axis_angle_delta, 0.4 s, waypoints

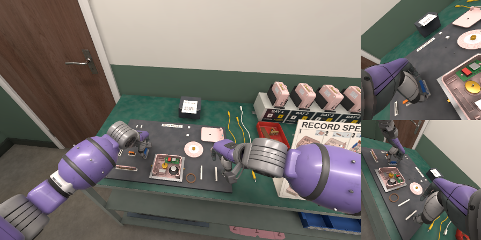R 388 -103 135, 1 0 -100, 89 45 0, 26, tips 15 18 125, 15 75 125, 6 44 74, -10 40 66. L 485 193 39, -11 0 -99, -99 4 11, 21, tips 15 -22 124, 16 -72 125, 7 -44 71, -10 -40 64. Base. Head 5 45. Camera 104 7 622, 71 6 -70, 8 -100 0

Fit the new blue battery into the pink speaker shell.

right gripper: 2.7; thumb: 0.0 0.0 0.0; index: 0.0 0.0 0.0; middle: -0.1 0.0 -0.1; ring: 0.0 0.0 -0.1
left position: 0.0 0.0 0.8; gripper: 0.5; thumb: 0.2 -2.2 -0.6; index: 0.3 2.1 -0.5; middle: 0.0 0.0 -0.4; ring: 0.0 0.0 -0.4
base: 0.0 0.0 0.0
